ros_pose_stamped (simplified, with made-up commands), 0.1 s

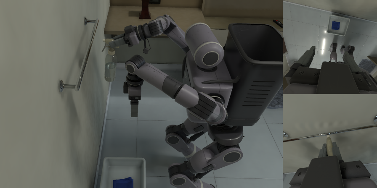R 525 44 1203, 92 0 -38, 1 -100 1, 19. L 415 292 1043, 0 0 -100, 0 -100 0, 94. Camera 402 1173 1836, -1 -77 -64, -100 -1 3
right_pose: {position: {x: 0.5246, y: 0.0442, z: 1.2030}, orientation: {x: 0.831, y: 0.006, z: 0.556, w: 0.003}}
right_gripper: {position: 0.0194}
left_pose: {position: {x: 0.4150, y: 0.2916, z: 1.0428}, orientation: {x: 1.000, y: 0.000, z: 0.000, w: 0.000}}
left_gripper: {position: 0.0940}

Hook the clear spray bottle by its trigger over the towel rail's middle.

right_pose: {position: {x: 0.5339, y: 0.0411, z: 1.2329}, orientation: {x: 0.828, y: 0.006, z: 0.560, w: 0.000}}
right_gripper: {position: 0.0000}
left_pose: {position: {x: 0.4149, y: 0.2914, z: 1.0429}, orientation: {x: 1.000, y: 0.000, z: 0.000, w: 0.000}}
